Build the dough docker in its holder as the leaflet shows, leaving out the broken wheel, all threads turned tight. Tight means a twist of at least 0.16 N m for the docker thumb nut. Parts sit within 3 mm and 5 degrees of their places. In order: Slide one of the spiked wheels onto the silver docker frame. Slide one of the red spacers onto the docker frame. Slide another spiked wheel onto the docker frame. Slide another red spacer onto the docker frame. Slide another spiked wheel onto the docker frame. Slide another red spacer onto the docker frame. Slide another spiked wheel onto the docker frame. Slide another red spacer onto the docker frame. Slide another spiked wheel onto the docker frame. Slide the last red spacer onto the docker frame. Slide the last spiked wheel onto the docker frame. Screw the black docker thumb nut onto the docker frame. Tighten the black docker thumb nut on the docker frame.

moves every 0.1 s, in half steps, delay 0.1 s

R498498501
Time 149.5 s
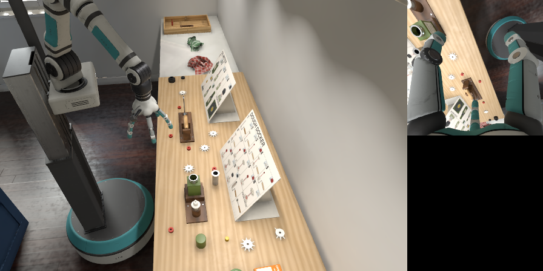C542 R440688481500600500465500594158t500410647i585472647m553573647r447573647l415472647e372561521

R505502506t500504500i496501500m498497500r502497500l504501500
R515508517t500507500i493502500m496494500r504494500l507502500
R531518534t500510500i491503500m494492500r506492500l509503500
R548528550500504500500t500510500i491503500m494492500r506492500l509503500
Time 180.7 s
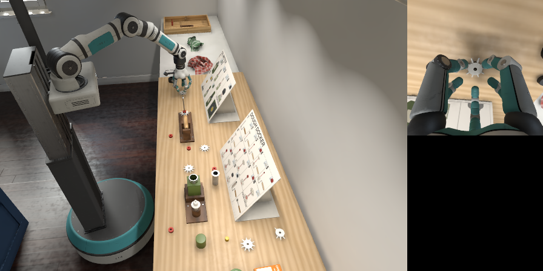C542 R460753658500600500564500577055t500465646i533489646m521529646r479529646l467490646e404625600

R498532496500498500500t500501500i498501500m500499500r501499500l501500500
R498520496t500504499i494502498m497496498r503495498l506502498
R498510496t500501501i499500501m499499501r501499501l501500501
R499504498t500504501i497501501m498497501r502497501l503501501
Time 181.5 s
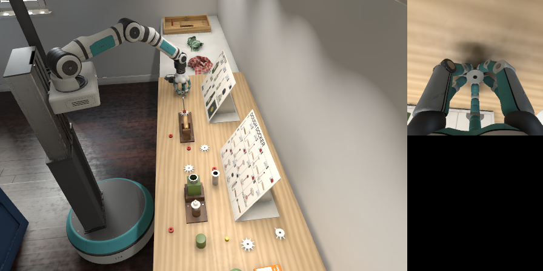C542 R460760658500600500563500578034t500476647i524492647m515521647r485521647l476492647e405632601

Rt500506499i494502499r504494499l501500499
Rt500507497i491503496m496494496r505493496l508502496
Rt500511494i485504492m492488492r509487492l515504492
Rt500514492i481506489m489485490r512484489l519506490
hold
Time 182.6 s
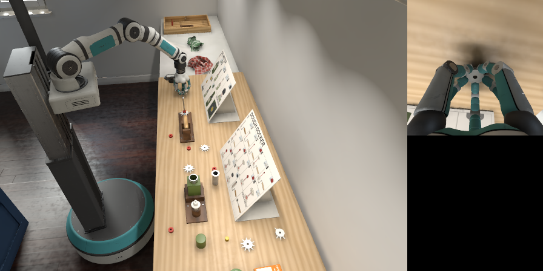C542 R460759658500600500563500578029t500478647i521493647m513519646r487518647l478493647e405631601

R500406480
R503396468500496500500
R504400452500494500500
R507408435501494502500
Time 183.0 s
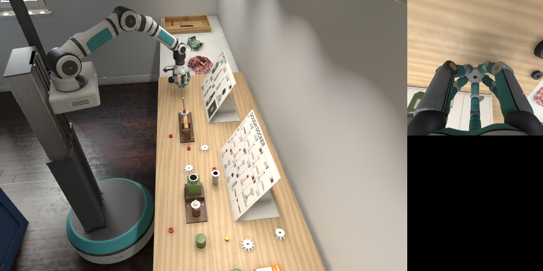C542 R460741654500600500561500579029t500478647i521493647m513519646r487518647l478493647e403614597

R509418421499492503500
R510434407498492501500
R511446400500492500500
R511454396500492500500
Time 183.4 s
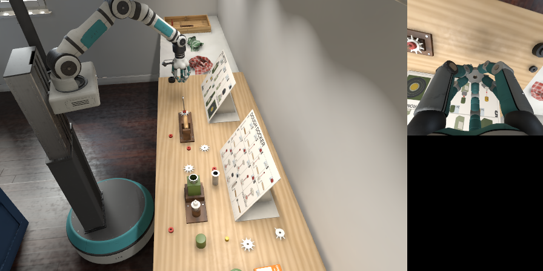C542 R462723638500600500557500582029t500478647i521493647m513519646r487518647l478493647e401596586

R510460394498492501500
R511466391498492501500
R513470390498494501500
R511478391498496501500
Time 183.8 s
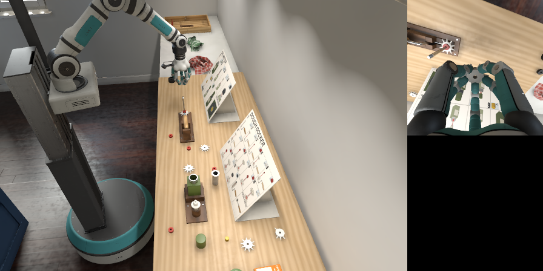C542 R465715615500600501552500586029t500478647i521493647m513519646r487518647l478493647e400585573

R510486398
R507492421500498500500
R504496447
R502498475
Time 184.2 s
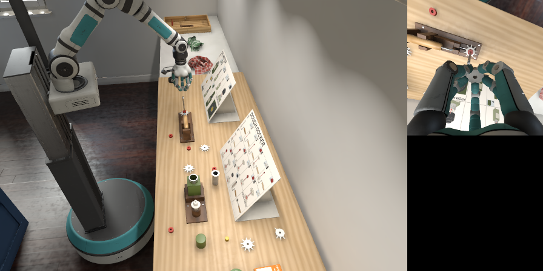C542 R467711595499600501550500587029t500478647i521493647m513519646r487518647l478493647e399579563

R498498492
R499498498497500499500
hold
hold
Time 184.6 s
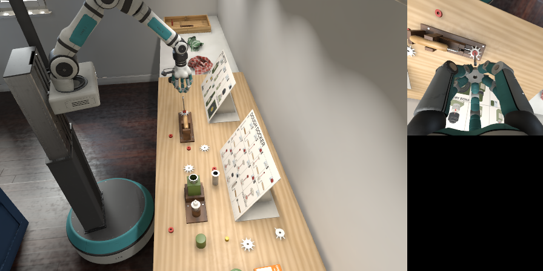C542 R468711592500600500549500587029t500478647i521493647m513519646r487518647l478493647e399579562

hold
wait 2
R496500497
R496506497t500512494i483504491r510484490
R496508497
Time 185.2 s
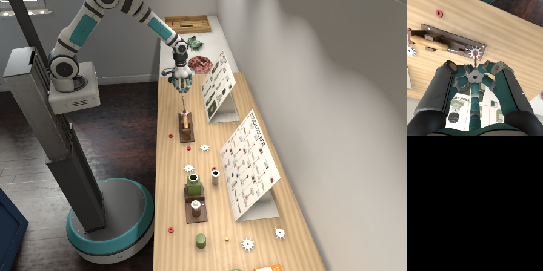C542 R467712592500600500549501587029t500478647i521493647m513519646r487518647l478493647e399579562

R496510497
R496508497
R496508497
R498508496
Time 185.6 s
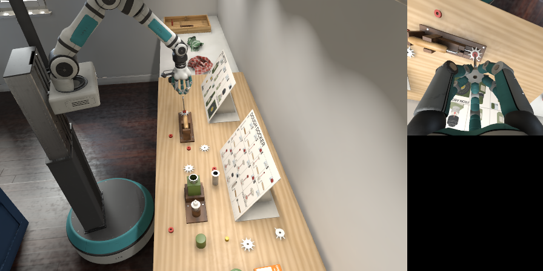C542 R467714592500600500549501587029t500478647i521493647m513519646r487518647l478493647e400580562

R498510496
R498510496
R498510496
R498508496
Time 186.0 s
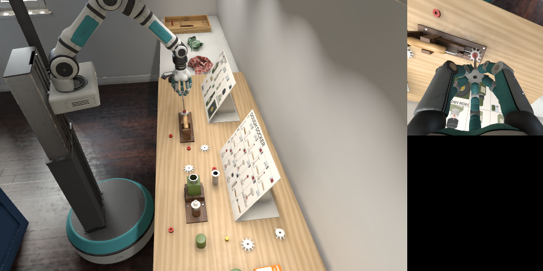C542 R467717591500600500549501587029t500478647i521493647m513519646r487518647l478493647e401581563

R499508498
R499508498
R499510498
R499510498
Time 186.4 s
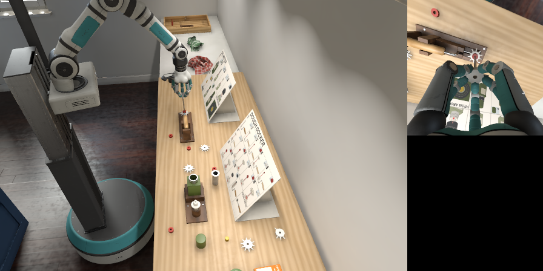C542 R467719591500600500549501587029t500478647i521493647m513519646r487518647l478493647e402582563

R498508496
R498508496
R498510496
R499508498
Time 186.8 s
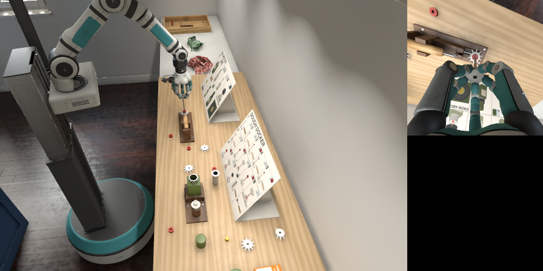C542 R467722591500600500549501587029t500478647i521493647m513519646r487518647l478493647e403583564

hold
hold
hold
R498514496
R498534496
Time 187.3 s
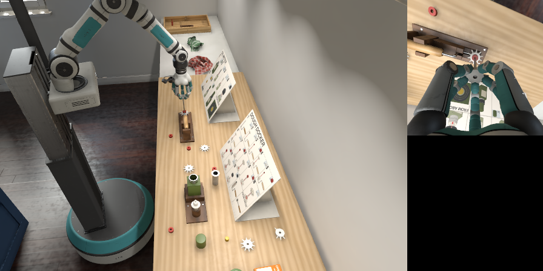C542 R467722592500600500549501587029t500478647i521493647m513519646r487518647l478493647e404584564

R499558498
R496580497i483506491r511486491
R501576497
R501566497t500510495i487504493m493490494r508489493l513504493
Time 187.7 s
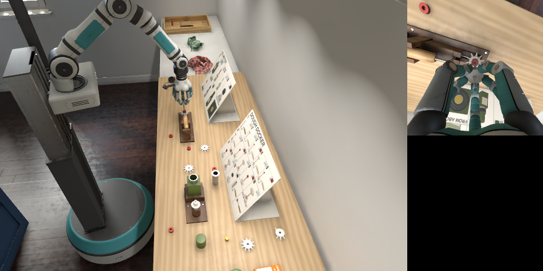C542 R467734592499600499549501587029t500478647i521493647m513518646r487518647l478493647e409591566

R498548496t500503498i495501498m497496498r503496498l505501498
R498530496t500499500i500499500m500500499r499500500l499500500
R496514497i501500500m500501500
Rt500499500r499500500l499500500
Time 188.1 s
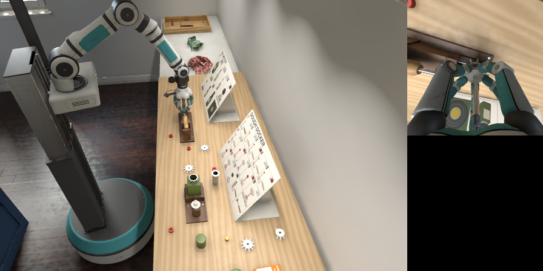C542 R467746592500600500549501587031t500477647i522493647m514519646r486519647l477492647e414599568

Rt500499500i501499500m501500500r500500499
Rt500497500i503499500m502502500r499502500l498499500
Rt500493499i506497499m505505499r496506499l494498499
Rt500494500m505506500
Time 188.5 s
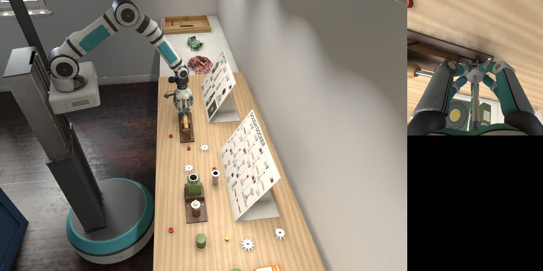C542 R467746592500600500549500587034t500475647i524493647m515521646r485520647l475492647e414599568

Rm503504501l497499500
R501494497t500501500i500500501m500500501r500500501l501500500
R501480497t500501500m498498500
R499462498i499501500r501498500
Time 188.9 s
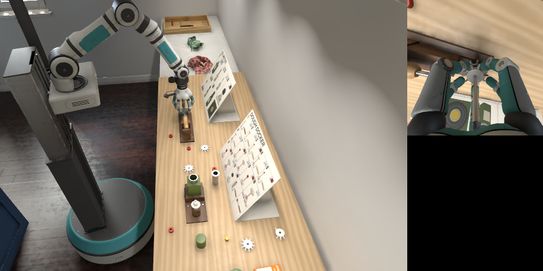C542 R467746591500600500549501587046t500470647i529490646m519526647r482525646l471491647e414599568

R497436499m499499500
R499412498500498500500
R499400498500494500500
R497404495501492502500
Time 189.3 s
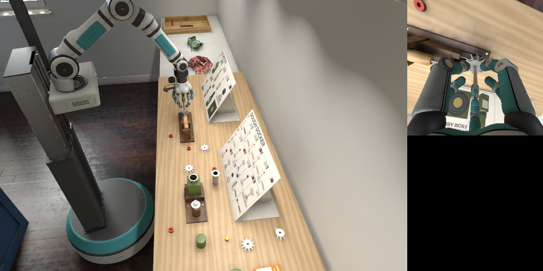C542 R467733592500600500549500587042t500471647i528491646m517524647r483523646l472491646e409590566

R494422487501490502500
R490446474500488500500
R480474448500488500500
R469500424500488500500
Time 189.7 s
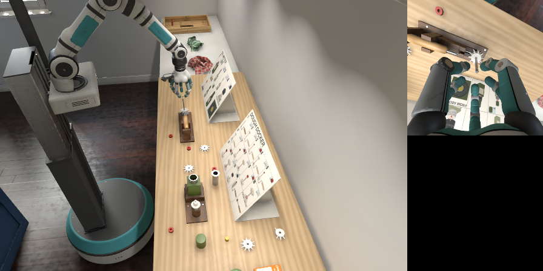C542 R466716589500600500542500591042t500471647i528491646m517524647r483523646l472491646e401580562

R462520410500486500500
R463532407500486500500
R463544407500488500500
R463550411498488501500
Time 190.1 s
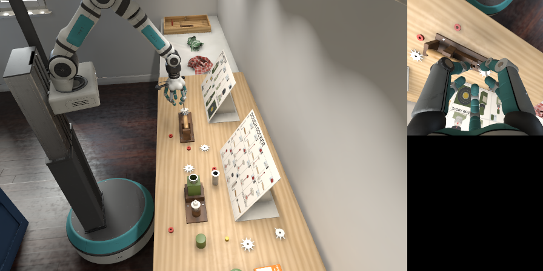C542 R459720571500600500533500594042t500471647i528491646m517524647r483523646l473491646e399576554

R465560419498490501500
R470572430500492500500
R478580444500494500500
R484580461
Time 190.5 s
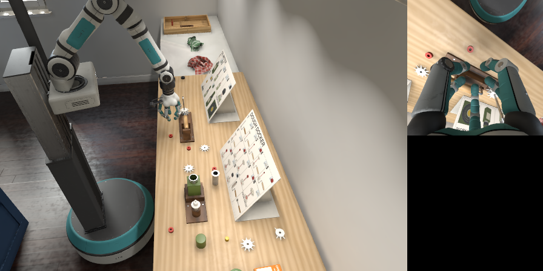C542 R452733554499600501525500597042t500471647i528491646m517524647r483523646l473491646e405580547

R491564480499498498500
R494544492
R496520497
hold
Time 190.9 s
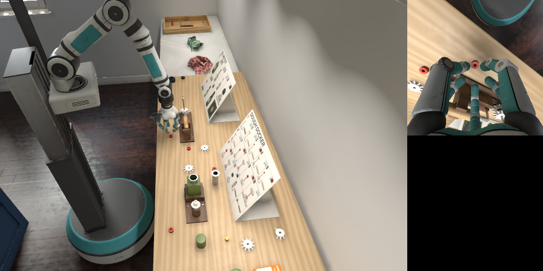C542 R450748549500600501524500597042t500471647i528491646m517524647r483523646l473491646e414590545

R499498498
hold
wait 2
R498498501
R498500501
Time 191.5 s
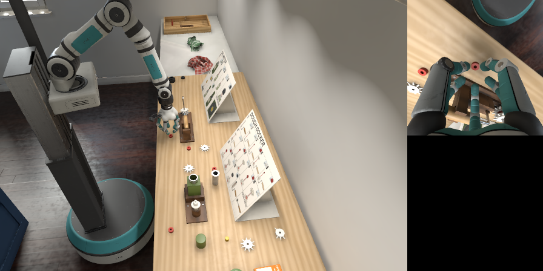C542 R450749549500600500524500597042t500471647i528491646m517524647r483523646l473491646e414590545

hold
hold
hold
R499510498t500504500i497501500m498497500r502498500l503501500
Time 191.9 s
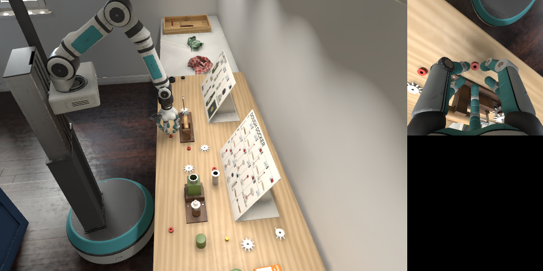C542 R450749549500600500524500597042t500471647i528491646m517524647r483523646l473491646e414591545

R497526499t500503499i497501499m498497499r502498499l503501499
R497538499t500506498i492502497m495493497r505494497l507502497
R497540499t500501500i498500500m499499500r501499500l501500500
R497532499t500501500i498500500m499498500r501499500l501501500
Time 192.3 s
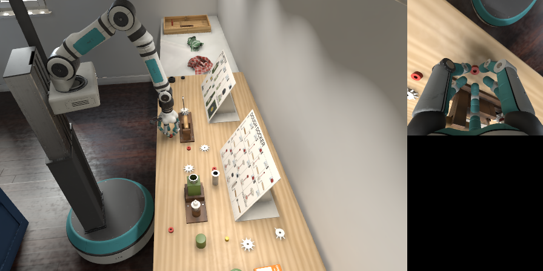C542 R450755549500600500524500597032t500475645i523493645m514519645r486520645l477492645e417595545

R497522499t500504498i495502498m497495498r503496498l505502498
R499512498t500501501i500500501m500499501r500500501l500500501
R499506498t500504501i498501501m498498501r502498501l502501501
Rt500506502i496501502m497496502r503496502l504501502
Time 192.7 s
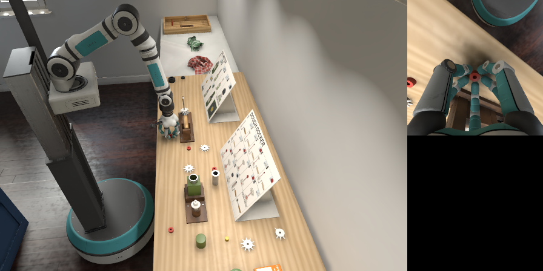C542 R450760549500600500524500597029t500477646i521493645m513517645r487518645l478493645e420599545

Rt500504501i492503501m498497501r505493501l508503501
Rt500505500i496501500m497496500r503496500l504501500
Rt500504500i496501500m497496500r503496500l505501500
Rt500504498i496501497m497495497r503496497l504501497
